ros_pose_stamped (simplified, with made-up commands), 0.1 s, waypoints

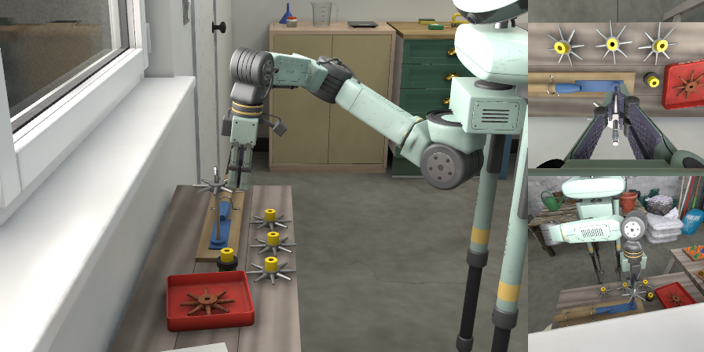R 695 151 164, 12 1 -99, -7 100 0, 6. Base. Camera 521 1411 644, 9 -93 -35, -100 -9 0
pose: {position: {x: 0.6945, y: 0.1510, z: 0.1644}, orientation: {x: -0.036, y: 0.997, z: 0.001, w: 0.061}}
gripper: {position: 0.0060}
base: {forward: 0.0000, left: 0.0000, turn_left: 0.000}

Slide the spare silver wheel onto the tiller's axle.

pose: {position: {x: 0.6945, y: 0.1510, z: 0.1344}, orientation: {x: -0.036, y: 0.997, z: 0.001, w: 0.062}}
gripper: {position: 0.0003}
base: {forward: -0.0004, left: 0.0005, turn_left: 0.000}
